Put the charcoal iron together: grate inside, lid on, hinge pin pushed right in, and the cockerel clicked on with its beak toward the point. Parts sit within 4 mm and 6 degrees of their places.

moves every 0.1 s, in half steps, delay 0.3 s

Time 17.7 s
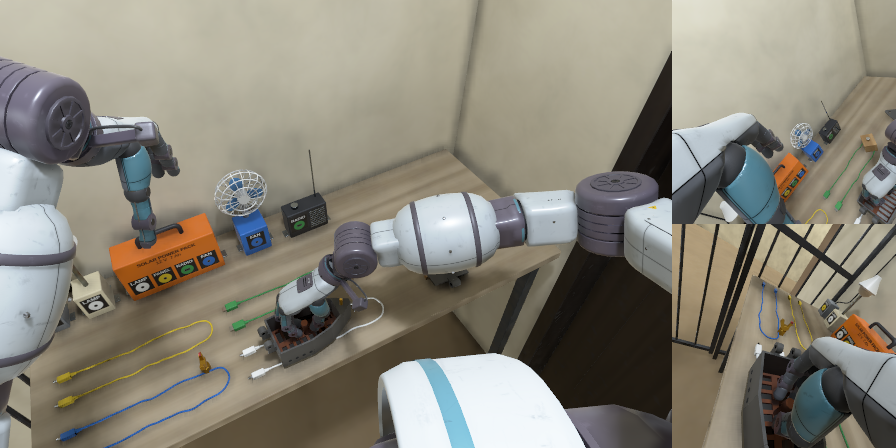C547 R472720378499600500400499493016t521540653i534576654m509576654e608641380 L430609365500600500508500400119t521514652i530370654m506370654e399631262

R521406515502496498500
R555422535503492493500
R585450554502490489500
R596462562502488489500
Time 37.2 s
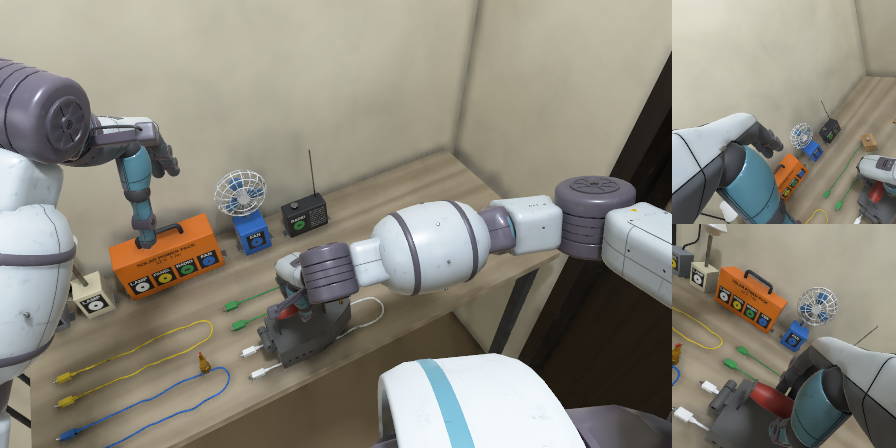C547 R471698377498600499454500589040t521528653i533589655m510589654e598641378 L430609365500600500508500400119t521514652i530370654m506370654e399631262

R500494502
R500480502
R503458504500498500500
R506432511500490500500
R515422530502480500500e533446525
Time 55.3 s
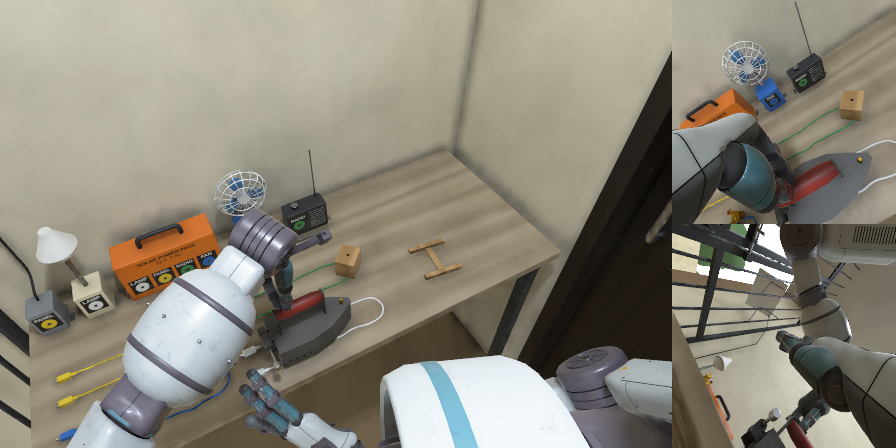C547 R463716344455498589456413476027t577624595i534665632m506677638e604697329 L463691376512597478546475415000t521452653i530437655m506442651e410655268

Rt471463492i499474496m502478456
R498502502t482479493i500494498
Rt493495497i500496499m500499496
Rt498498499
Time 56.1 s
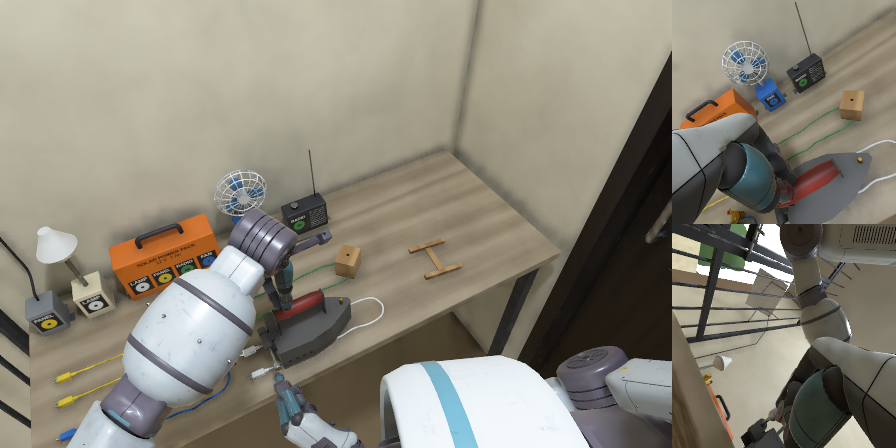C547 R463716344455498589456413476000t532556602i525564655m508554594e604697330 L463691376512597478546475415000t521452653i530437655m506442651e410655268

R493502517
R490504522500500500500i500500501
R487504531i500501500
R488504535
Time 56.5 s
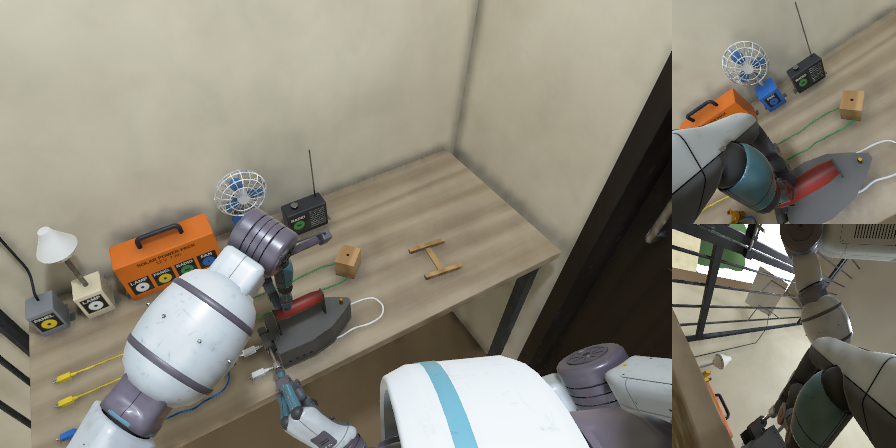C547 R463715347454498589456413476000t530554600i526559654m508554593e604696331 L463691376512597478546475415000t521452653i530437655m506442651e410655268

R486504535
R486504535i499504502e492498499 L506542491
R486504537i499505502e493502493
R486504535i499504501e494506491
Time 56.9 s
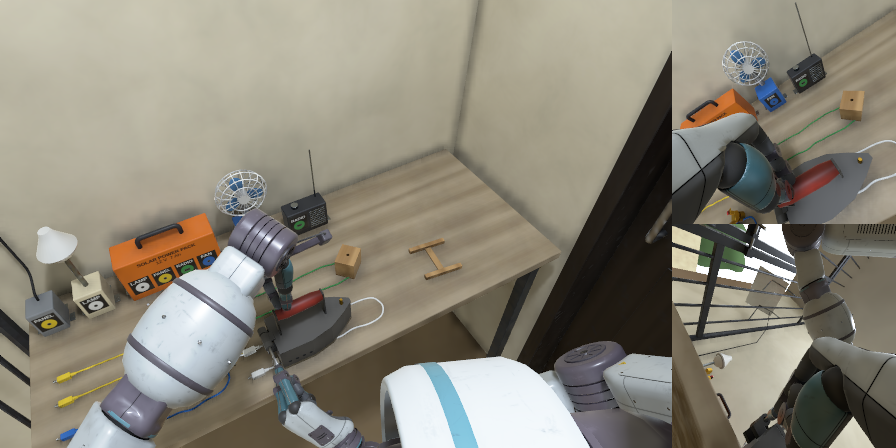C547 R461716350454498589457413475000t530554600i526557652m508554593e602696332 L463691376512597478546476415000t521451653i530436655m506442651e410655268

R484502535i500501500e494506491
R485504531i500501500e494506489
R488502526i499504502e496506489
R491504530e496506490
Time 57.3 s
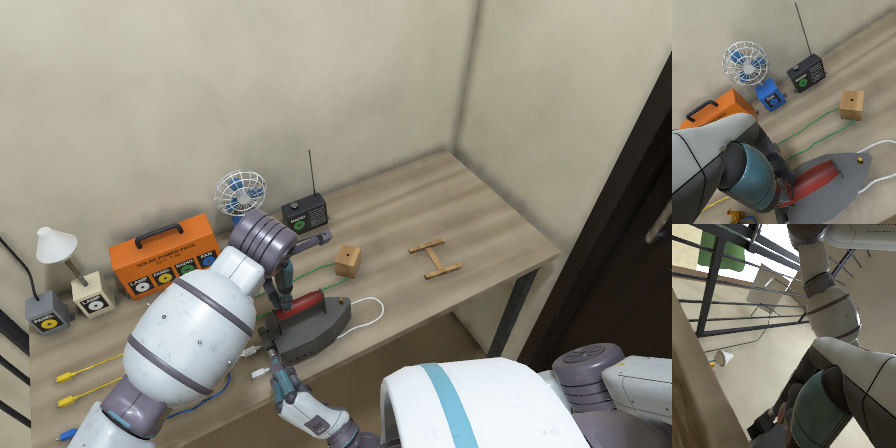C547 R459716355454498589457413475000t530554600i526560653m508554593e601696330 L463691376512597478546476415000t521451653i530437655m506442651e410655269

Ri499505502e495502495
Ri500502500
R494506525i500501500
Ri500501500
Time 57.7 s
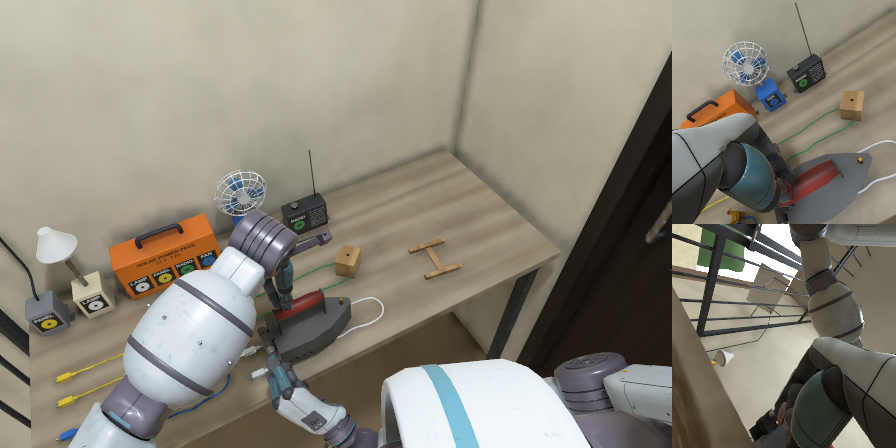C547 R458716356454497589457413475000t530554600i526561654m508554593e602698327 L463691376511597479546476415000t521451653i530436655m506442651e410655268

R496506521i500499499 L505540491i499507498
R500504502500502500500i499505501 L503524493498500498500t501497499i499503499m500494503
R509500480500500500500i500497499 L501506496500500500500t501504499i500494500m499488503
R521490456i501494498 L502502498t500508500i500491499m499485503
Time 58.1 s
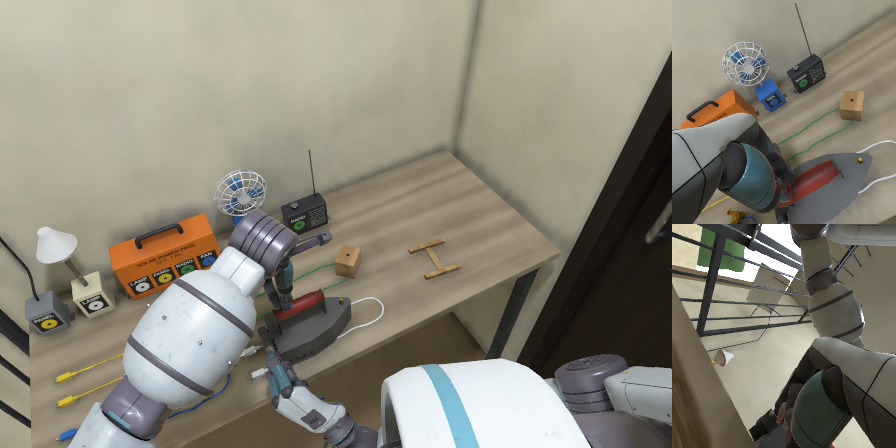C547 R458715356454497589457413475000t530554600i526561654m508554593e602698327 L463691376511597479546476415000t521451653i530436655m506442651e410655268

R528474440i500498500 L502500498t501508500i500484500m500484503
R527460446i500499501 L502488498i500489500
R520452462 L500476498i500495500m501497500
R512466478i500499500 L500476500500498500500i500501500
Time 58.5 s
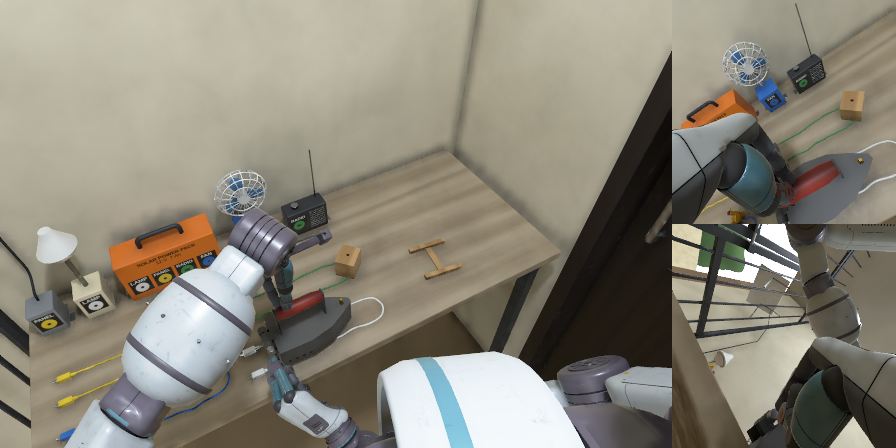C547 R461714351454498589457414475000t530554600i526558652m508554593e607700325 L463691376512597479546476415005t521456653i530432654m505429654e409655268

R506486487 L498484500498496500500
R503500493 L498492500
Lt499500500
hold
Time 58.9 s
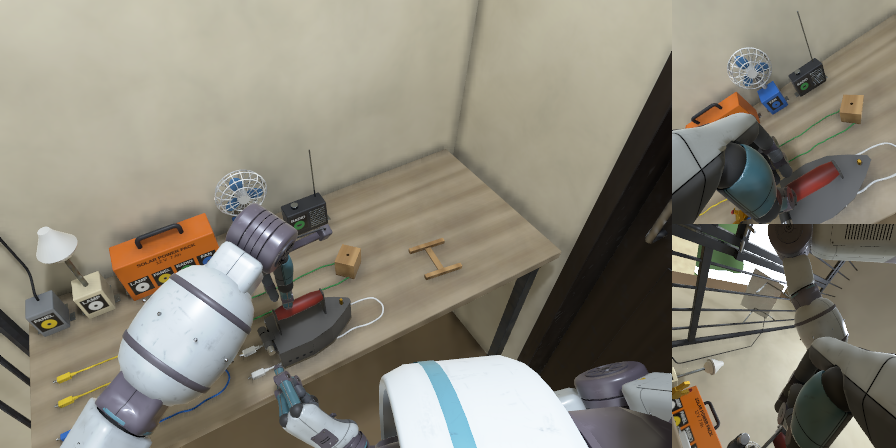C547 R464706343454498589457414475000t530554600i526560654m508554593e612701325 L463686376512597479547476415015t522460653i530424655m506424654e409653269

hold
hold
hold
R502504498 L500506500
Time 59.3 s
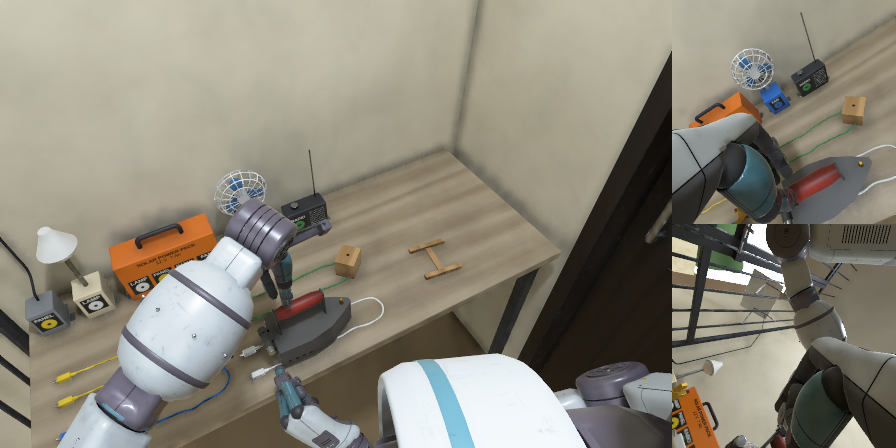C547 R465705343454497589457413475000t530554600i526560654m508554593e612701324 L463685376512597479548476416015t521460653i530425655m506424654e409653270

L500508500
L500506498
R500502498
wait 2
Lt500501501i500497501m500501500
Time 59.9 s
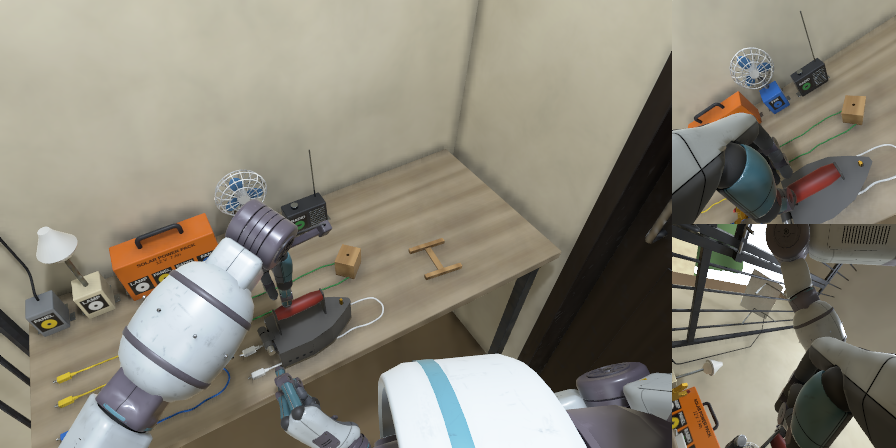C547 R465706343454497589457413475000t530554600i526560654m508554593e612701324 L463686376512597479548476416015t521460653i530425655m506424654e409653270

Lt500512503i499484503m500508495
Lt500531503i496465503m501522471
Lt500545499i494455498m502521451
L500502500t501541496i493463495m502510451
Lm501501472
hold
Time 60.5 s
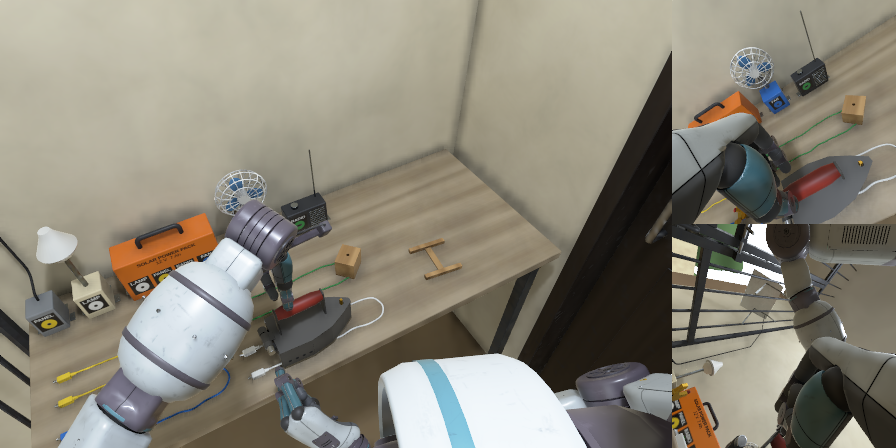C547 R465706343454497589457413475000t530554600i526560654m508554593e612701324 L463686376512597479548476416040t521480657i527398659m507442635e409653270

Lm500499495
hold
L498498498500496502500t500498501i500504501
L491492497498488502500t500494501i500507501
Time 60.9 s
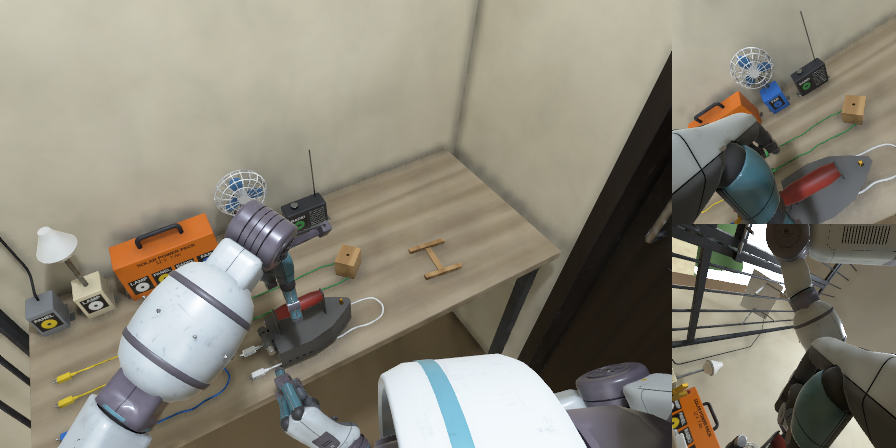C547 R465706343454497589457413475000t530554600i526560654m508554593e612701324 L463686376512597479548476416083t522513652i522372653m508447596e409653270

L479488494497476507500t500491501i500509501
L463488488495460509500t499489501i499507500e498494513
L450496482494450511500t499489500i499505498e482464511
L439504478492444514500e466430512
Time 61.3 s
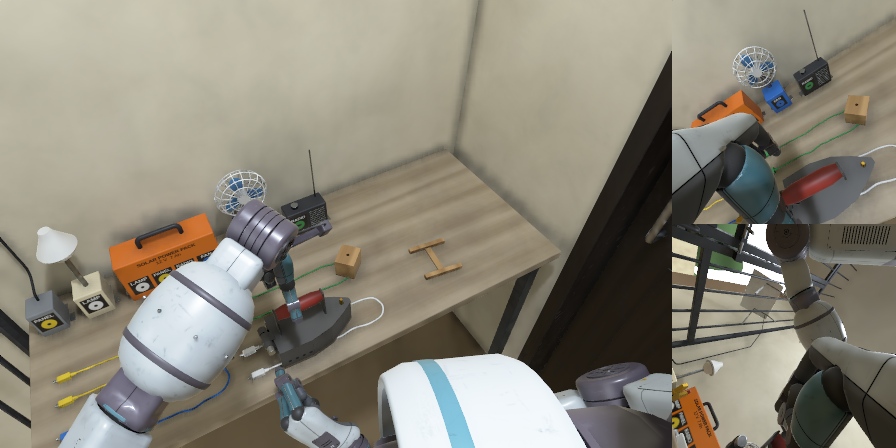C547 R465706343454497589457413475000t530554600i526560654m508554593e612701324 L462685375512597479553476419077t522510653i522381656m508445593e409654270

L433510477490444514500t500496498e462414513
L429516476490444514500t500495500i500502499e468418512
L429522476492442514500t500492500i500506500e473430511
L429526476493442516500t500490500i500509500e480442512
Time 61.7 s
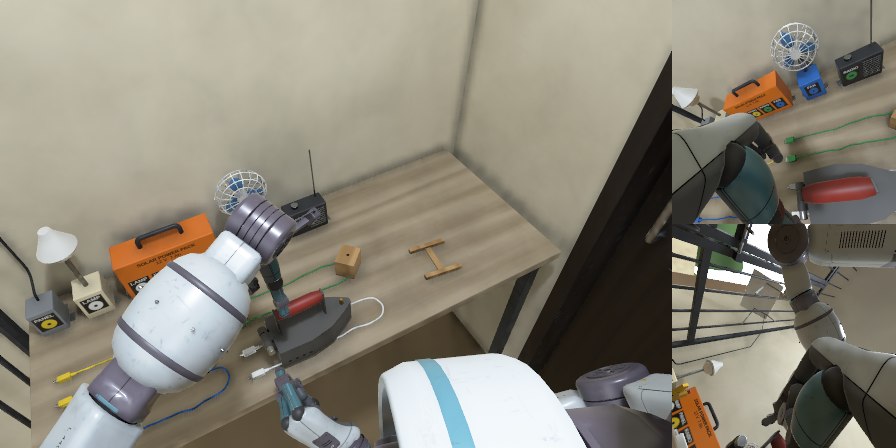C547 R465706343454497589457413475000t530554600i526560654m508554593e612701324 L451684372511597479580479444060t521498653i521389655m508445593e403642272

L429532476493444516500t500489500i500510500e488460512
L429536476493444516500t500489500i500511500e494476509
L431550476492444514500t500490500i501511500e498488511
L431558476492442514500t500491500i501510500e500494514
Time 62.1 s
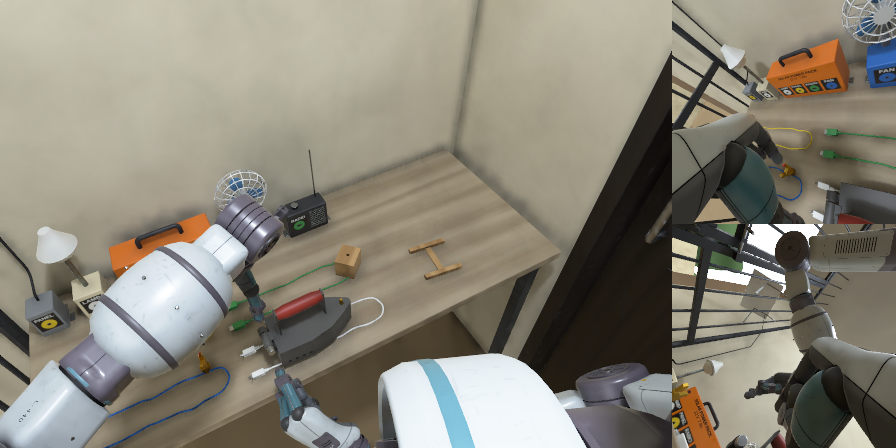C547 R465706342454497589457413475000t530554600i526560654m508554593e612701324 L436689366511597479597485482047t521488653i521396655m508445593e399629274

L439566478494448513500t500492500i500505500e505506515
L452576482494456513500t500498500i500504500e509520517
L467570487495470509500t500498500
L483552495499484504500t501498499i501505499
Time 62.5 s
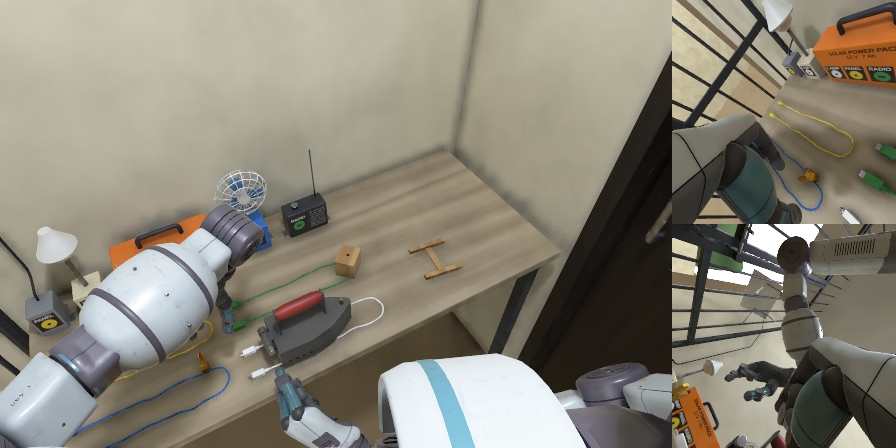C547 R465706343454497589457413475000t530554600i526560654m508554593e612701324 L422699361511597478597494523028t521476653i522409655m508446593e399628276

L496530499t501489498i502512498m500500497
Lt500499500i500499500m500500501
Lt500496500i500504500m500500499
Lt500505501i499494501m500500502
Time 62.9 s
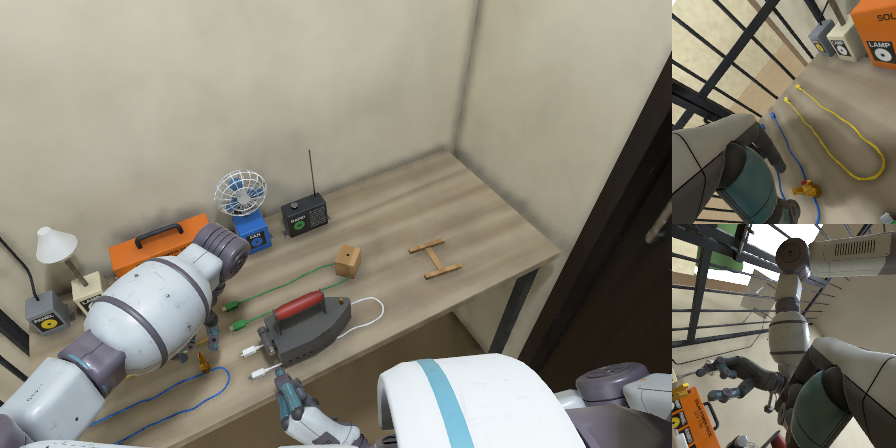C547 R465706343454497589457413475000t530554600i526560654m508554593e612701324 L416712359510597478591499541022t522472653i523413654m508446593e400632278

hold
hold
hold
L500498500
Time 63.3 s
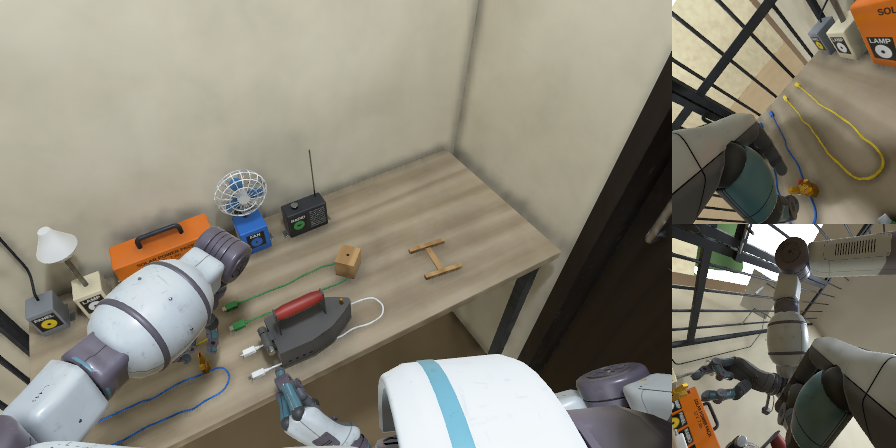C547 R465706343454497589457413475000t530554600i526560654m508554593e612701324 L416713359510597478591500541019t522470653i523415654m508446592e400632278

L500496500
hold
hold
hold
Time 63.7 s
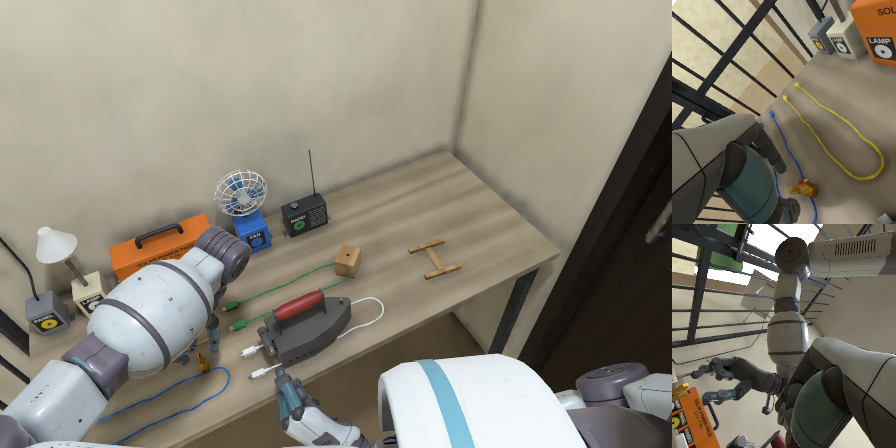C547 R465706343454497589457413475000t530554600i526560654m508554593e612701324 L416712359510597478591500540023t522472653i522412655m508446593e400632278

L498510500t499496500i500503500
L498520500500498500500t499495500i500504500
L496532501i500504500
L496538501498498500500t500496500i500504500
L496540501t500496500i500504500
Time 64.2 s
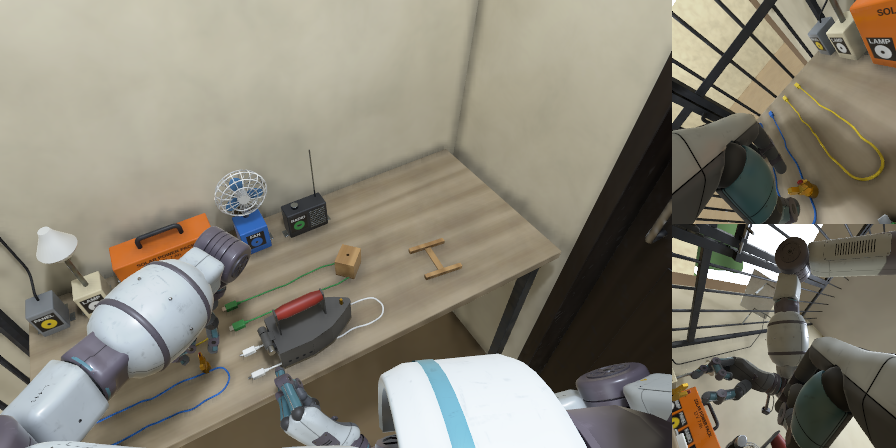C547 R465706342454497589457413475000t530554600i526560654m508554593e612701324 L416714359510597478591500541019t521470653i523414655m508446593e401633278

L496536501i500505500
L498524500t500497500i500505500
L500516500t500497500i500505500
Lt500496500i501505500
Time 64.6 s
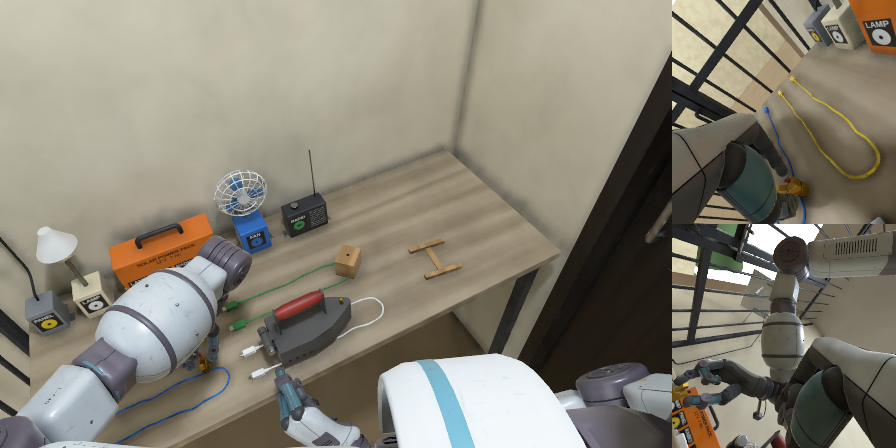C547 R465706343454497589457413475000t530554600i526560654m508554593e612701324 L415722359510597477591500542012t521465653i523419655m508446593e402637279

Lt500496500i501505500
Lt500496500i501505500
Lt500496500i500505500
Lt500496500i500505500
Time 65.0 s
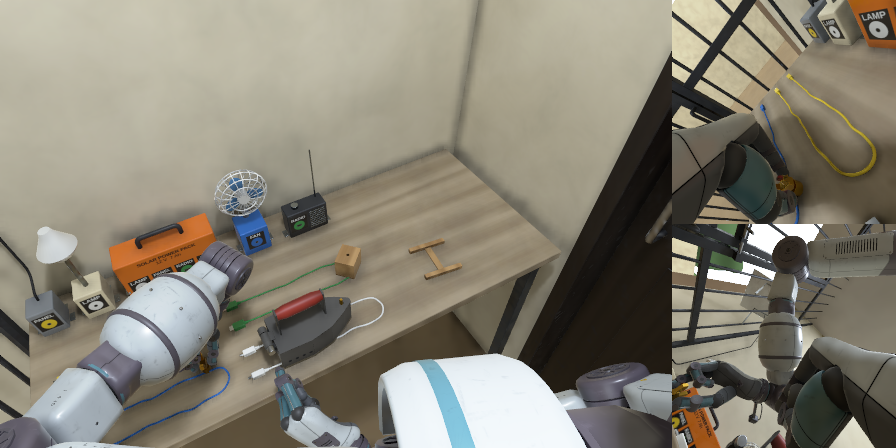C547 R465706343454497589457413475000t530554600i526560654m508554593e612701324 L415724359510597477591500542006t521462653i524425655m508446593e403638279

Lt500501500i500502500
Lt500497499i501504499m500500499
Lt500492498i501508497m500501496
Lt501489497i502509497
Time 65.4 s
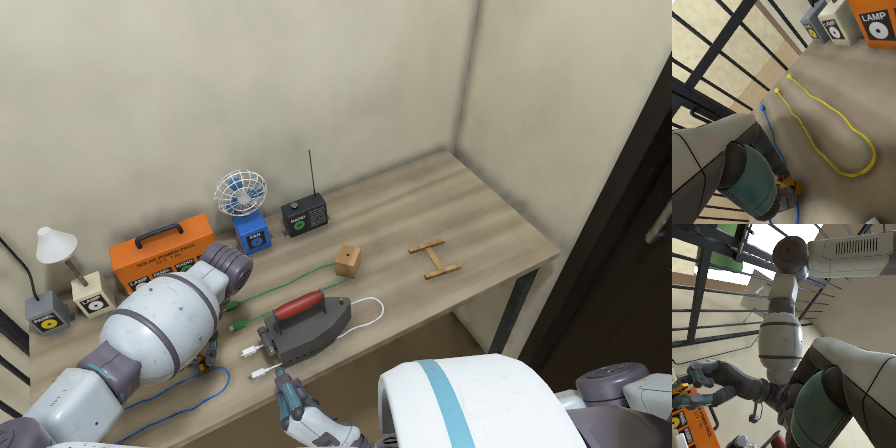C547 R465706343454497589457413475000t530554600i526560654m508554593e612701324 L415724360510597477591500542001t521459653i524429656m508446593e403638279

Lm500500496
Lt502489497i502510497m500500496
Lt501489497m500500496
L500498500m500500496
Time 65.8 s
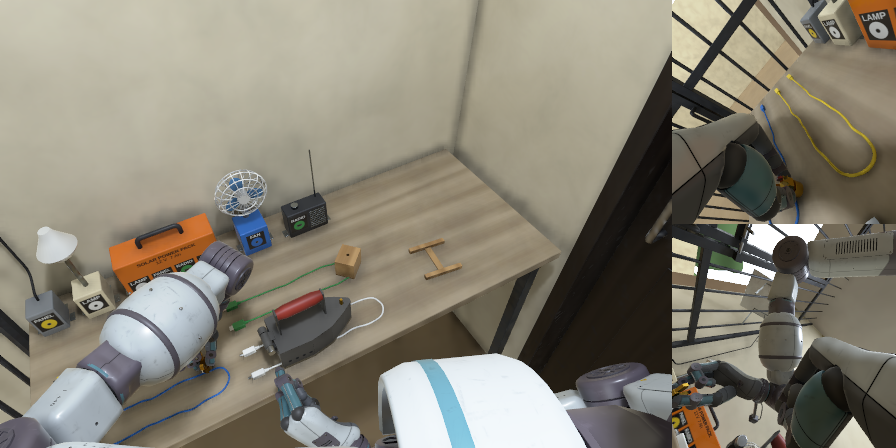C547 R465706343454497589457413475000t530554600i526560654m508554593e612701324 L415724359510597477591500542000t521458653i525430655m508446589e403638279

L500490500m500500496
L502476500500504500500
L513456504502516500500t502490497m500500496
L528436509504528499500
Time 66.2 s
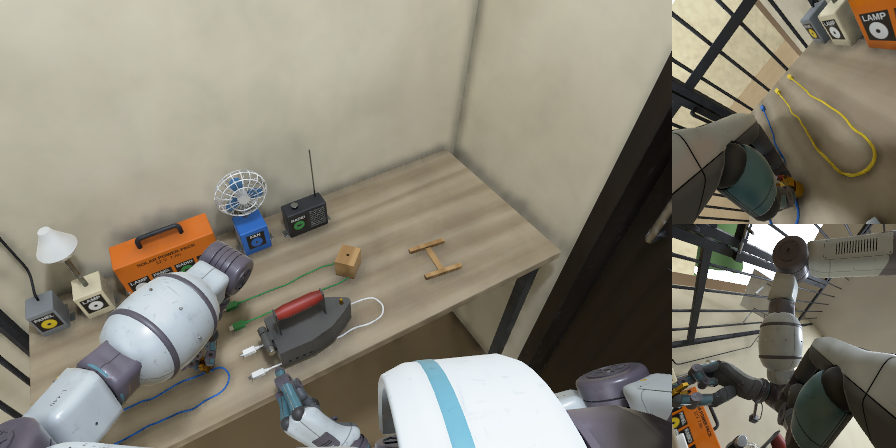C547 R465706343454497589457413475000t530554600i526560654m508554593e612701324 L415723359510597477591500542000t521457653i525430655m509446584e403638279

L546416516506542501500
L560400520506550501500m500498498e486456498
L573396524504552499500e489462506
L578396527504554499500
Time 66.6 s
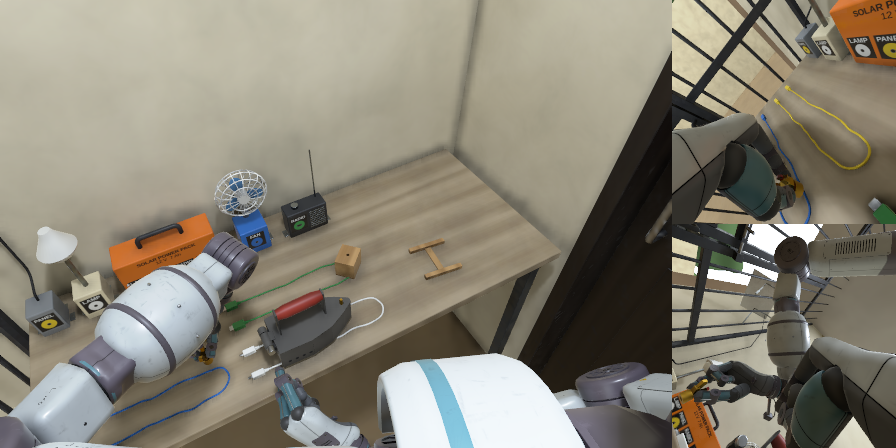C547 R465706343454497589457413475000t530554600i526560654m508554593e612701324 L420711361506598479597500524000t521457653i525430655m509446580e400632277

L580400529502554500500
L582402530502554500500
L587406531500552500500e501480540
L589410531500552502500e503472550
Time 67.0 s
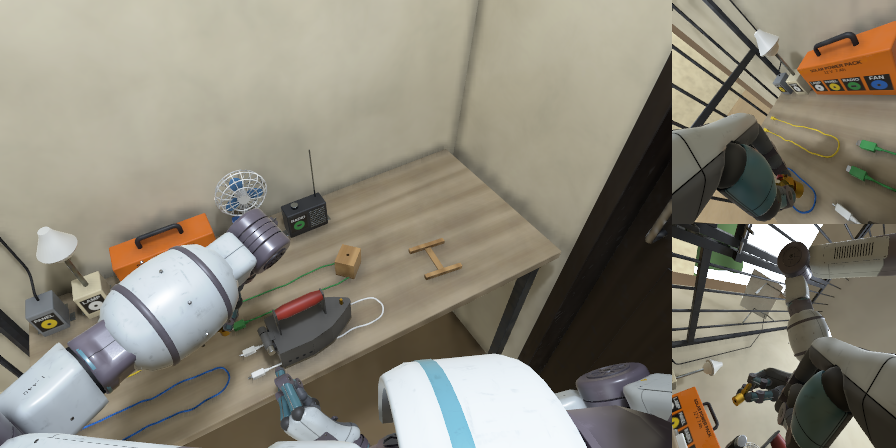C547 R465706343454497589457413475000t530554600i526560654m508554593e612701324 L435690367497598481599500486000t521457653i525430655m509444579e399626280

L593416534498554502500e506472560
L600422535496554501500e514478569
L606434538494554501500e522486581
L613448541494552501500e530502588
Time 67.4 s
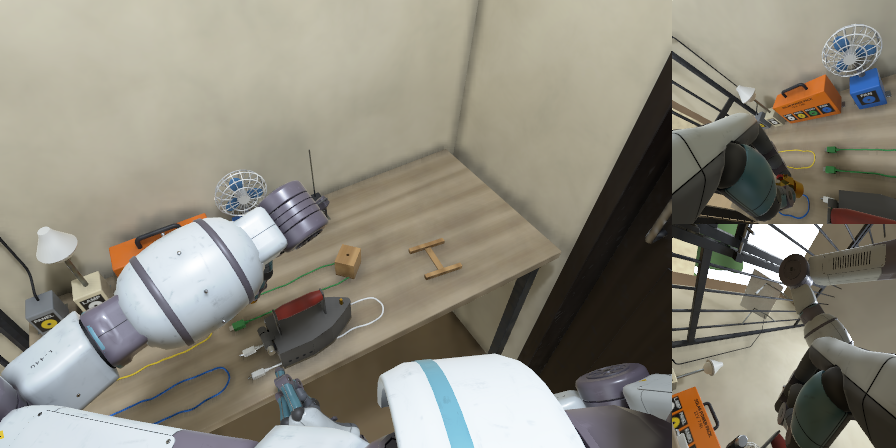C547 R465706343454497589457413475000t530554600i526560654m508554593e612701324 L453671373488598484587502450000t521457653i525430655m509444579e400622290

L615486543496546501500e543520592
L613522541496536501500e547516591
L591568533498522500500e543524574
L567598525e539540548
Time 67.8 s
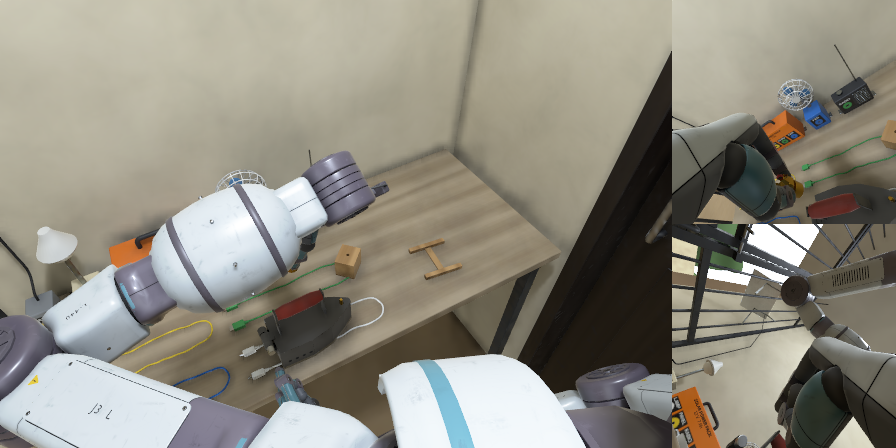C547 R465706342454497589457413475000t530554600i526560654m508554593e612701324 L475661382481597486563501422000t521457653i525430655m509444579e406622308

L541624513e530558521
L522620508e523554504
L510612500e513546492
L504590499e508536488
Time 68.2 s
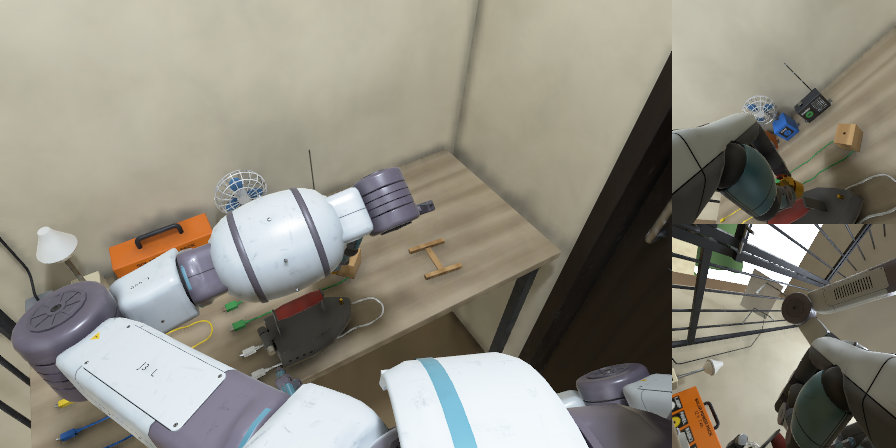C547 R465706343454497589457413475000t530554600i526560654m508554593e612701324 L490678388479597486555500416000t521457653i525430655m509444579e414629320

L500562500e504522489
L500542498
L498518498
L500508500
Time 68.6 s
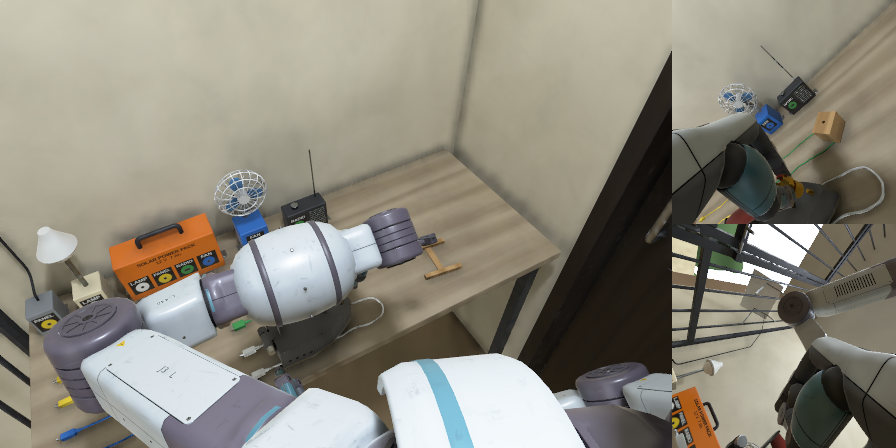C547 R465706343454497589457413475000t530554600i526560654m508554593e612701324 L492696388479597486555500416000t521457653i525430655m509444579e416636319

Lt503490497i501511496
L500500500
hold
L498500500502498502500
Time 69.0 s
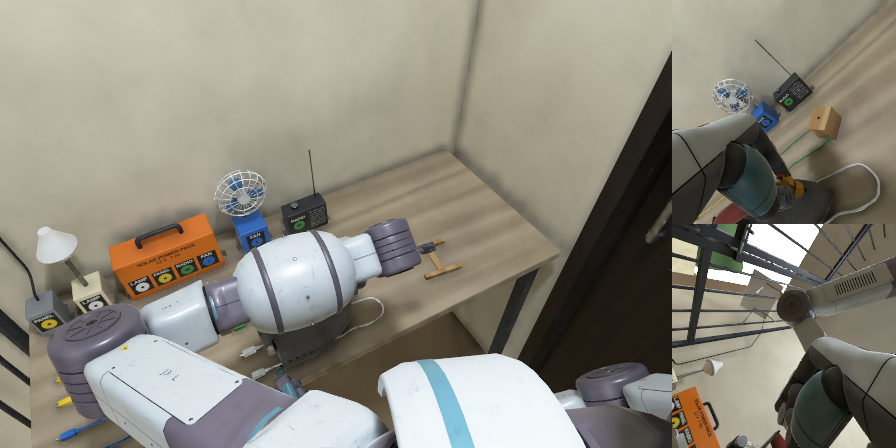C547 R465706343454497589457413475000t530554600i526560654m508554593e612701324 L492700388479597487555500416000t522457653i525430655m509444579e417638318

L498502500505496503500
L498504498507494507500
L498504498510492508500
L498502498507494507500
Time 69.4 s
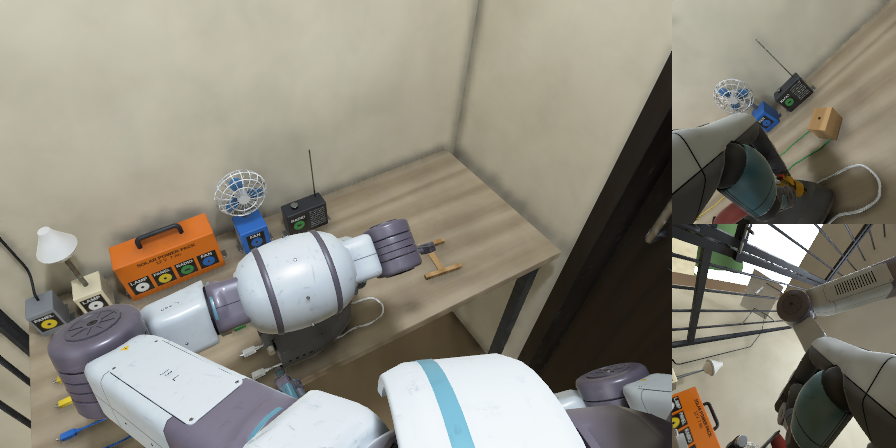C547 R465706343454497589457413475000t530554600i526560654m508554593e612701324 L491700388478597488556502417000t522457653i524430655m509444579e417638318

L498502500505496505500
hold
hold
hold
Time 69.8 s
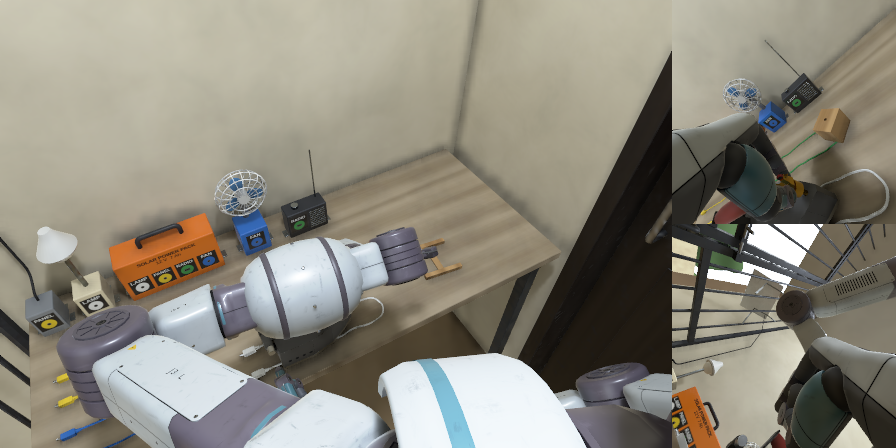C547 R465706343454497589457413475000t530554600i526560654m508554593e612701324 L491701388474596492559509420000t522457653i524430655m509444579e418640319

L502496500498504498500
L502496500496508499500
L502498500
L500504500
L500508500
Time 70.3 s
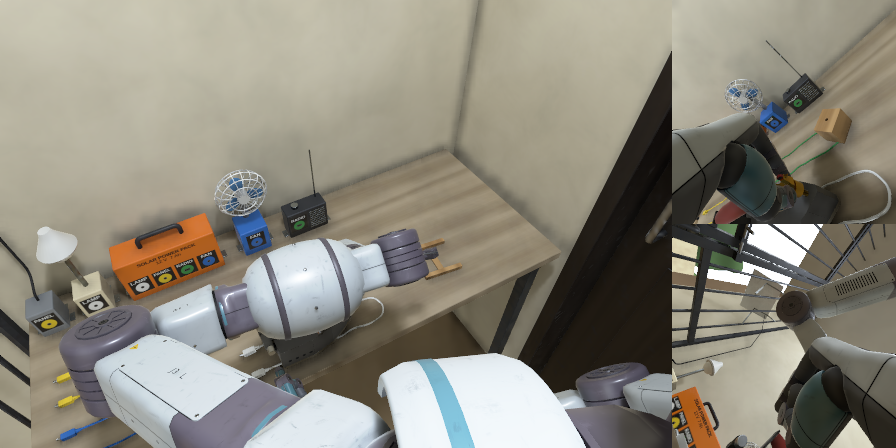C547 R465706343454497589457413475000t530554600i526560654m508554593e612701324 L491701388474596492558508419000t522457653i524430655m509444579e418640319

L500510500
L500512500
L500512500
L500512500t501490497
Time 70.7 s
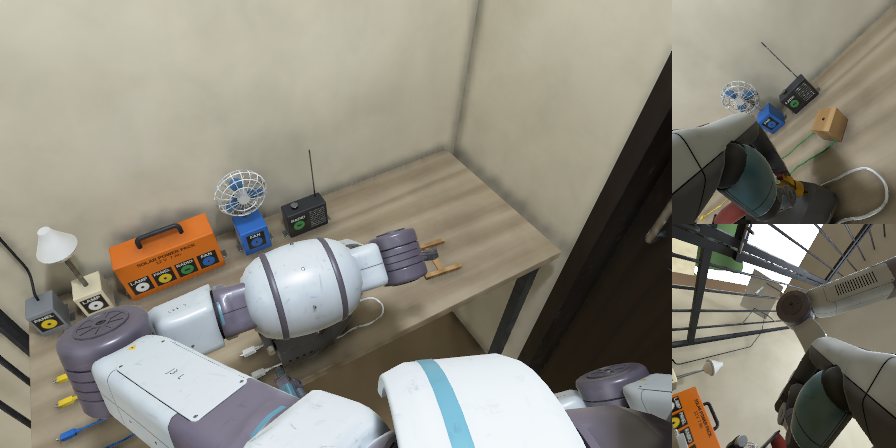C547 R465706343454497589457413475000t530554600i526560654m508554593e612701324 L491702388474596491557508418000t522457653i524430655m509444579e418640319

L500512500
hold
hold
hold
